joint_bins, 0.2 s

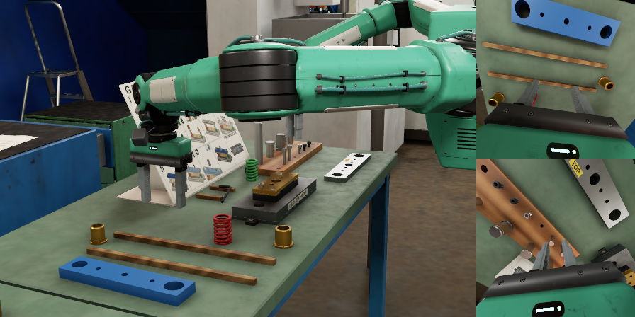R joints 110 50 -124 103 -82 69 -11, 584 -307 101, 1 0 -100, -85 53 -1, 26. L joints 99 59 -107 99 -87 80 -51, 595 371 121, 1 0 -100, 100 0 1, 68. Torso joints 651. Base. Camera -46 1349 513, 42 -87 -26, -90 -43 -3

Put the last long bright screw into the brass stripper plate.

124 141 128 118 125 130 51 61 128 128 128 128 128 128 128 157 128 128 128 128
